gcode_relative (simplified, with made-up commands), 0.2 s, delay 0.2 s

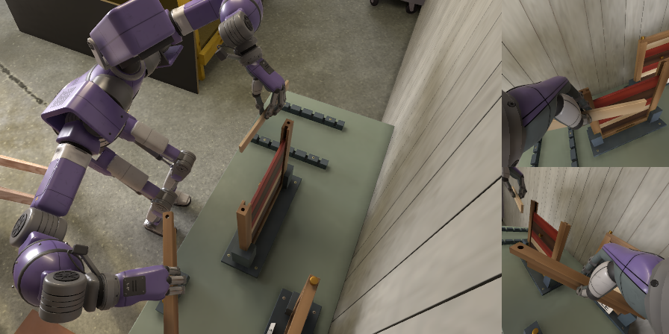R 473 -499 1028, 14 31 -94, 89 39 26, 18, tips 16 29 125, 22 62 126, 4 62 125, -13 64 121. L 540 -20 1076, 4 -35 -94, -99 11 -9, 3, tips 13 -39 124, 22 -56 127, 4 -58 127, -13 -60 123. Base. Camera 713 -639 1818, -17 50 -85, 95 32 0

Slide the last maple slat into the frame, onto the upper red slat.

T1 G91 G1 X0.0 Y0.0 Z0.0 A0.0 B0.0 C0.0 S2.7
T2 G91 G1 X8.5 Y-37.9 Z21.4 A-0.2 B-0.5 C0.0 S0.0
